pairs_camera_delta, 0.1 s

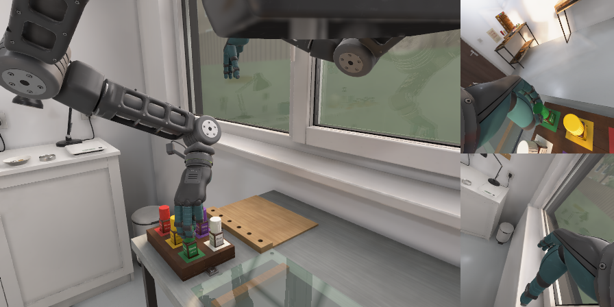R 6 -265 1000, 4 96 26, -27 -24 93, 96, tips 15 -12 123, 21 106 124, 4 106 125, -13 107 122. L -90 168 661, 4 96 26, 14 -27 95, 15, tips 13 -33 123, 24 -65 125, 6 -61 124, -10 -43 56. Camera 432, -3 -96 -27

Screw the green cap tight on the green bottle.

R: position x=+0 y=+0 z=+0 rotation rx=+0.0 ry=+0.1 rz=+0.1 | L: position x=+0 y=+0 z=+1 rotation rx=+0.7 ry=+21.8 rz=+5.9 grip=-15 thumb thumb_x=+4 thumb_y=-15 thumb_z=-6 index index_x=-2 index_y=+11 index_z=-4 middle middle_x=+1 middle_y=+5 middle_z=-2 ring ring_x=+0 ring_y=+0 ring_z=+0
